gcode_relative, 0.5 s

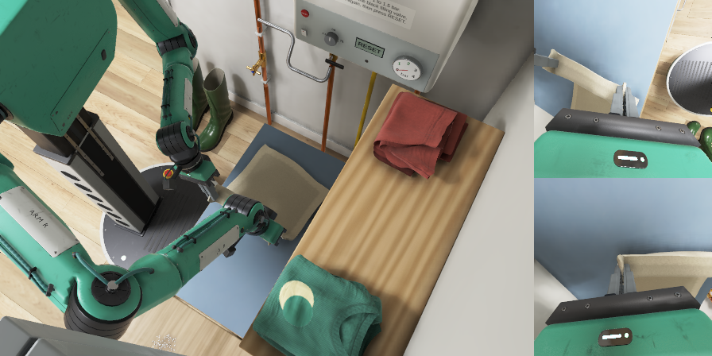R 583 -76 1006, 24 15 -96, -95 22 -20, 4. L 388 -34 1004, 41 -22 -89, -89 10 -44, 3. Base. Camera 760 -375 2142, -20 35 -91, 92 38 -6

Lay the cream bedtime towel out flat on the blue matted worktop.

T1 G91 G1 X-6.7 Y-51.2 Z-44.9 A-0.5 B2.9 C0.9 S2.9
T2 G91 G1 X-7.6 Y-50.0 Z-45.5 A1.6 B-1.3 C0.1 S1.9
